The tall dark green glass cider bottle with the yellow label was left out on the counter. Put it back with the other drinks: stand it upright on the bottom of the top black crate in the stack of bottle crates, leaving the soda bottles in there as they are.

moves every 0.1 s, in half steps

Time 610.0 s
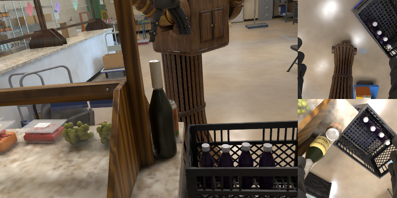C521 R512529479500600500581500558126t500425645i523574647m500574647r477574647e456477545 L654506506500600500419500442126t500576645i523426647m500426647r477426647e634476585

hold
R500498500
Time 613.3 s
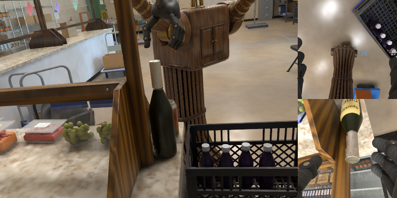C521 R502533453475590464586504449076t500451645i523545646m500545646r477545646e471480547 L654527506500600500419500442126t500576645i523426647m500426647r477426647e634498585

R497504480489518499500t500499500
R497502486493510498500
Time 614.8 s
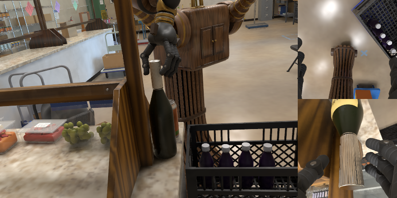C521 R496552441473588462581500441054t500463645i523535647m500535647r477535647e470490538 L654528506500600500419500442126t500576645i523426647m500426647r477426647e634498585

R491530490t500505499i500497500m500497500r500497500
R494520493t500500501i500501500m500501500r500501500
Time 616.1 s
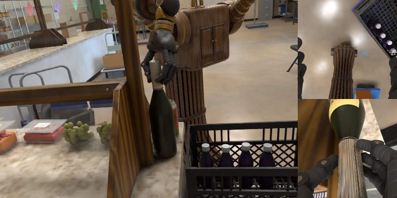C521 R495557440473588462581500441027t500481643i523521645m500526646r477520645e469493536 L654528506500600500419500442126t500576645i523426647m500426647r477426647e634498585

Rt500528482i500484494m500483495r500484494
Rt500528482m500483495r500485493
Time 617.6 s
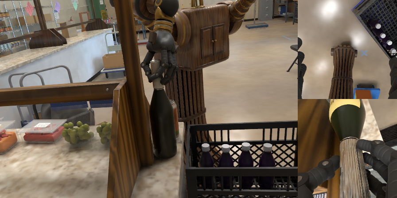C521 R495557440474589462581499441026t500484641i523522645m500527646r477505640e469493536 L654528506500600500419500442126t500576645i523426647m500426647r477426647e634498585

R499484504
R501476504500500502500
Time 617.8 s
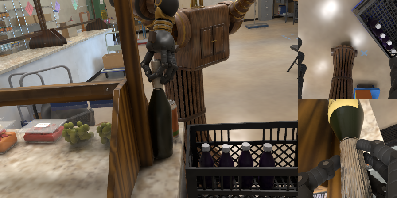C521 R495556439473589462581499441026t500484641i523522645m500528647r477503639e469493536 L654528506500600500419500442126t500576645i523426647m500426647r477426647e634498585

R503468505502500500500
R508462506501500496500
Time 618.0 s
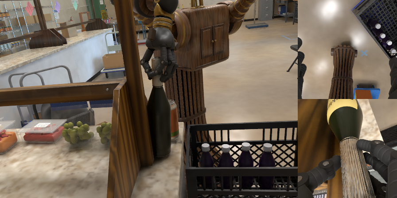C521 R495554439474589463581499441026t500485640i523522645m500528647r477503638e470491536 L654528506500600500419500442126t500576645i523426647m500426647r477426647e634498585

R513452509
R517454510501500496500
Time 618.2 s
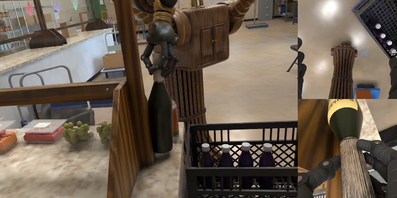C521 R497550440476590463581498441026t500485640i523522645m500528647r477502638e471489537 L654528506500600500419500442126t500576645i523426647m500426647r477426647e634498585

R521460509501500494500
R521470509
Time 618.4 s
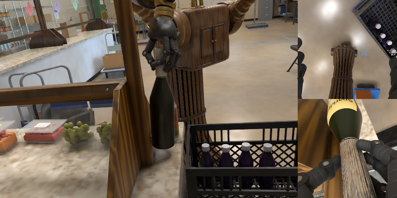C521 R499547440478591464581496441026t500485640i523522645m500528647r477501637e472487538 L654528506500600500419500442126t500576645i523426647m500426647r477426647e634498585

R518476508500500498500
R512484507
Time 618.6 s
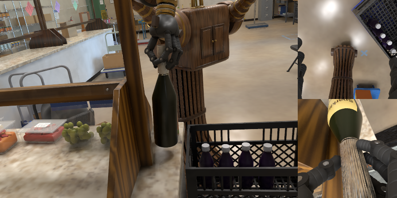C521 R500546441478591464581496441026t500485640i523522645m500528647r477501637e474486538 L654528506500600500419500442126t500576645i523426647m500426647r477426647e634498585

hold
hold
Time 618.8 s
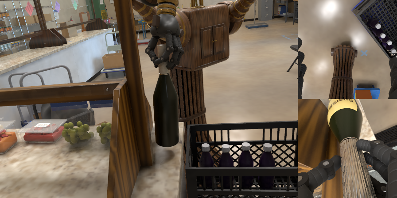C521 R501546441479591464581496441026t500485640i523522645m500528647r477501637e474485538 L654528506500600500419500442126t500576645i523426647m500426647r477426647e634498585

hold
hold
R501488506
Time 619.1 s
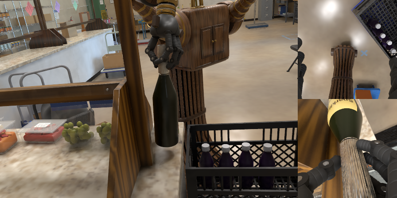C521 R501546441479591464581496441026t500485640i523522645m500528647r477501637e474485538 L654528506500600500419500442126t500576645i523426647m500426647r477426647e634498585

R502488508
hold
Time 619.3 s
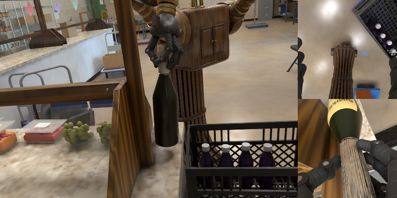C521 R501546441479591464581496441026t500485640i523522645m500528647r477501637e474485538 L654528506500600500419500442126t500576645i523426647m500426647r477426647e634498585

hold
hold
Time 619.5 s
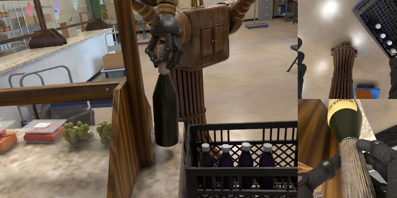C521 R501546441479591464581496441026t500485640i523522645m500528647r477501637e474485538 L654528506500600500419500442126t500576645i523426647m500426647r477426647e634498585

R508488498500498500500
R515486492500494498500
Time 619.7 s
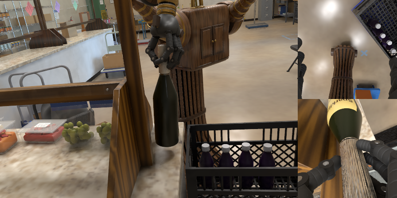C521 R501546440479591464582496442026t500485640i523522645m500528647r477501637e475485538 L654528506500600500419500442126t500576645i523426647m500426647r477426647e634498585

R524486490500490498500
R533488492500486498500
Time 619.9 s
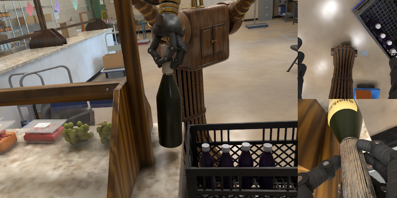C521 R504545438481591464584496446026t500485640i523522645m500528647r477501637e478484537 L654528506500600500419500442126t500576645i523426647m500426647r477426647e634498585

R546490501501480496500
R556492511501476496500
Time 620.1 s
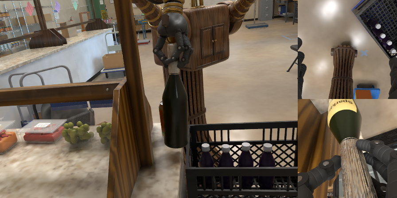C521 R510546438486592463588495453026t500485640i523521645m500528647r477500637e480482537 L654528506500600500419500442126t500576645i523426647m500426647r477426647e634498585

R569496522501472496500
R578502534503466495500
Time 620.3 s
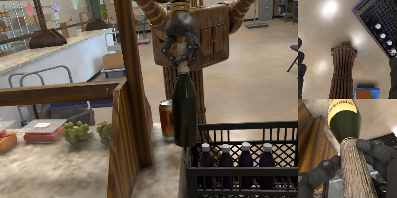C521 R518547440491592463593494463026t500485640i523521645m500528647r477500636e482480537 L654528506500600500419500442126t500576645i523426647m500426647r477426647e634498585

R583508543504464493500
R581516546504464493500
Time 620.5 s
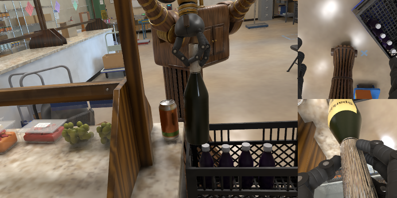C521 R527549444498593464597493476026t500485640i523521645m500528647r477499636e484478538 L654528506500600500419500442126t500576645i523426647m500426647r477426647e634498585

R576528547503464495500
R569540547503466495500
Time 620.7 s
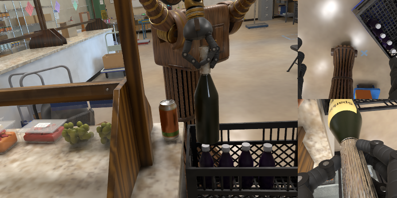C521 R535554449504594465599492490026t500485640i523521645m500528647r477499636e486477538 L654528506500600500419500442126t500576645i523426647m500426647r477426647e634498585

R555560540505468495500
R538578530505472495500
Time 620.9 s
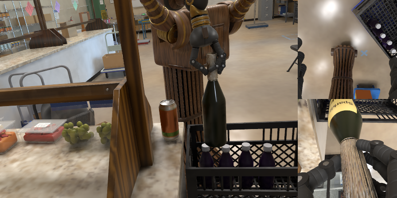C521 R541562453509594468600490501026t500485640i523521645m500529647r477499636e487477537 L654528506500600500419500442126t500576645i523426647m500426647r477426647e634498585

R517590518503482495500
R502596508
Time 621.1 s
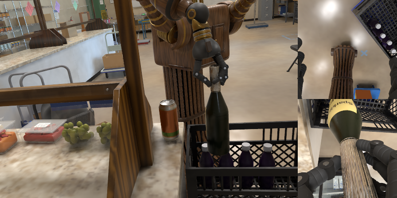C521 R543574454512594469599489506026t500485640i523521645m500528647r477499636e486481534 L654528506500600500419500442126t500576645i523426647m500426647r477426647e634498585

R499598504
R499596506
